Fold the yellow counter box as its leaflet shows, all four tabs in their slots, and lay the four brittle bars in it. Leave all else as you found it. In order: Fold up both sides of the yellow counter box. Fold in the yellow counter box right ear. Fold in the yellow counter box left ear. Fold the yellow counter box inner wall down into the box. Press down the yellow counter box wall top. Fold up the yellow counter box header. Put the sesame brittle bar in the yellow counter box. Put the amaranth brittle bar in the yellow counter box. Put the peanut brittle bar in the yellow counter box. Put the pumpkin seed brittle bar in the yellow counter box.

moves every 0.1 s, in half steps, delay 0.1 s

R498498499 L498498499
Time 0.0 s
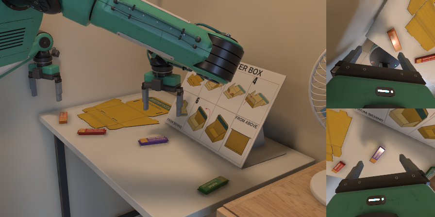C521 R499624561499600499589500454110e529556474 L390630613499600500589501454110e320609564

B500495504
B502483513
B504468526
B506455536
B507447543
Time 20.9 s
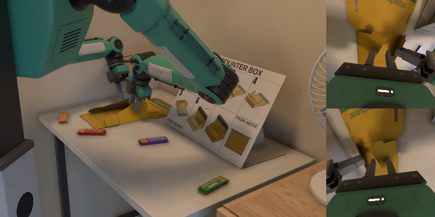C521 R472639615477589538547545424030e536583516 L462638631524589462547455424030e391578580

R509488482495500496500 L491494510505500504500
R518476466488500492500 L480484526512500508500
R525480457479500488500 L472484540521500512500
R526492451473500484500 L466492547527500516500
R529508448472500482500 L465508550529500516500
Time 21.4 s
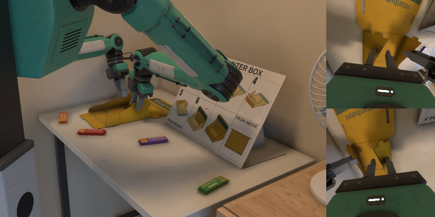C521 R475637609481593530549536420030e538581516 L459636636518593470549464420030e390578581

R527522449473500484500 L468522547527500516500
R517516468482500489500 L479516529518500511500
hold
hold
hold
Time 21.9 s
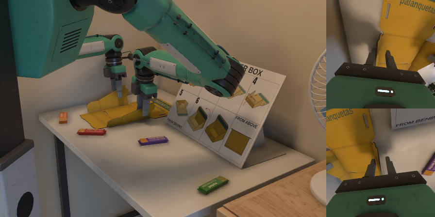C521 R481640600492599513552515416030e540578518 L454639645507599487552485416030e388577583

R498498499
hold
R485502494500500500503 L499504498504500501522
R461510483 L502516499511498505500
R441516475498500499504 L507524498516498509530
R431518472e463530506 L507526498520500512500
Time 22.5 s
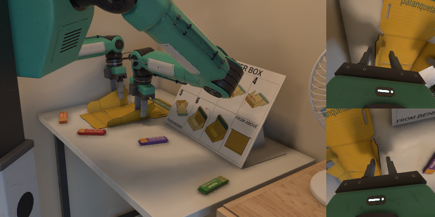C521 R478641598492599513552515416033e538580518 L454641646506599490553489416052e388578582

R431520472498500499503 L505528497516500511507
R437518474 L503528497510500507500
R444516478 L501526498
R448514479 L498520499
R452502493504500501500 L498510499
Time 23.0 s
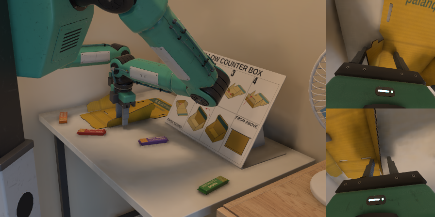C521 R461646592492599512552514415038e530586519 L455649645498600502553503415080e391579579

R455486512513500506500
R461478526514500508500
R474478532510500507500
R488480536 L498510499
R499482539
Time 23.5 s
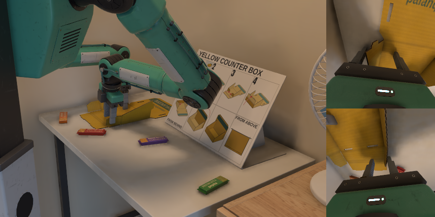C521 R451643595488597520551523417039e525588521 L456649645499600501553501415080e392578580

R511484541
R521488537498500499500
R529494531497500497500e500490515 L497510497
R533498522497500497500e502492509
R534502514497500497500
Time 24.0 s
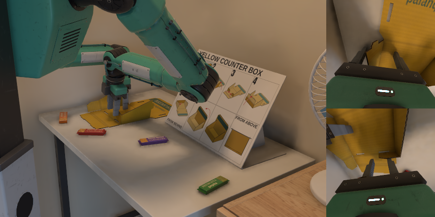C521 R454640605488598519551522417038e524586527 L456649645499600501553501415080e392578580

R534504505497500497500
R529508500
R522506496498500499500
R506494500494500498500
R487470515489500495500
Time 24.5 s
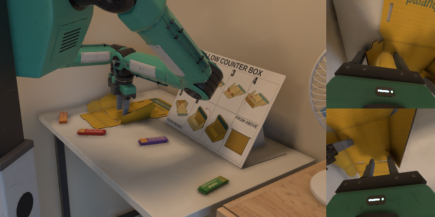C521 R462642606490598516551519416038e527584526 L456649645499600501553501415080e392578580

R489450509485500496506
R514438481481498503500
R543452452479498509513
R564482437479498515500e551494452
R567516454478498519504
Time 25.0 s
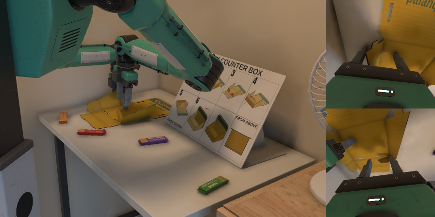C521 R465631604489599502552507415054e529579530 L456649645499600501553501415080e392578580

R554542492476498520500
R539552525476498520500
R526550541478498519500
R514538547482498518500
R507528550487500517500
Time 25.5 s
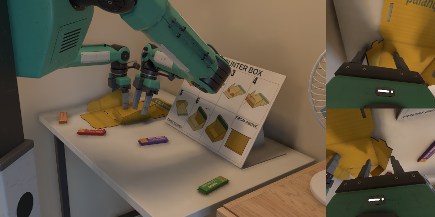C521 R478640603472594481553499415058e531579529 L456649645499600501553501415080e391578580

R502528546489500516500
R498526537492500514500
R497526524495500511500
R497524510
R496518499
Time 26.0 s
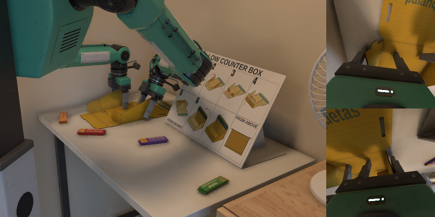C521 R479648613459586471553498415058e520578540 L456649646499600501553501415080e391578580

hold
R497518497
hold
R497518495497500495503
L499506498
